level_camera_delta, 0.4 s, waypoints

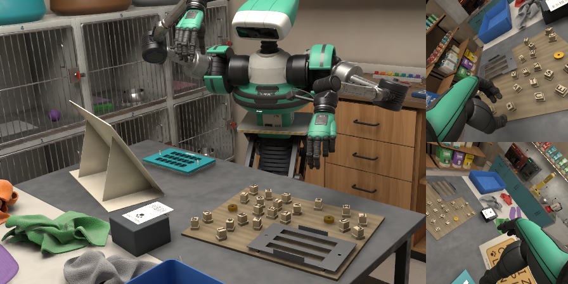R -67 243 1609, 0 100 0, -33 0 -94, 96, tips 15 -12 123, 21 106 124, 4 106 125, -13 107 122, -28 104 102. L 259 527 1360, 0 100 0, 33 0 94, 32, tips 15 -23 124, 24 -70 126, 6 -70 125, -10 -40 66, -21 -39 60. Base. Camera 667, -2 32 95, 100 6 0

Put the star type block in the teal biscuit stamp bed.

R500500500 L495556471500500500499t500500500i500499500m500500500r500500500l500500500
